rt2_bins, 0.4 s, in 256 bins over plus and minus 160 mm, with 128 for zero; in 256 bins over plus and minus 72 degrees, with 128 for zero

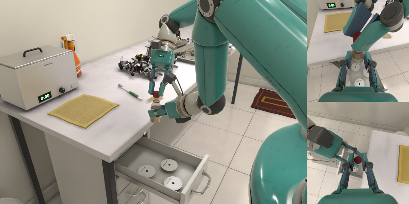R 559 -50 392, -15 60 -78, 97 25 1, 20. L 555 -49 317, 84 -23 -50, -26 -96 -1, 33. Camera 199 549 724, 46 -75 -47, -85 -53 0

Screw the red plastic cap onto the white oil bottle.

0 127 130 128 128 128 128 222 128 128 128 128 128 128 194
